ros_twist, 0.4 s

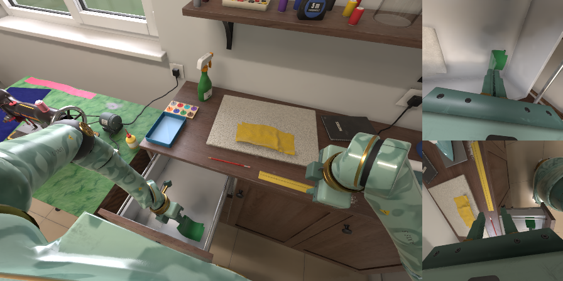R 386 -138 1028, 33 1 -94, -94 -3 -33, 35. L 270 214 669, 1 -44 -90, 0 -90 44, 2. Base. Head 20 52. Camera 110 26 1454, 58 21 -79, 34 -94 0

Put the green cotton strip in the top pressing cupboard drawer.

right_twist: {linear: {x: 0.000, y: 0.000, z: 0.000}, angular: {x: 0.00, y: 0.00, z: 0.00}}
right_gripper: {position: 0.035}
left_twist: {linear: {x: 0.000, y: 0.038, z: -0.040}, angular: {x: -0.06, y: 0.01, z: 0.00}}
left_gripper: {position: 0.001}
cmd_vel: {linear: {x: 0.000, y: 0.000}, angular: {z: 0.000}}
head: {pan: 0.00, tilt: 0.00}
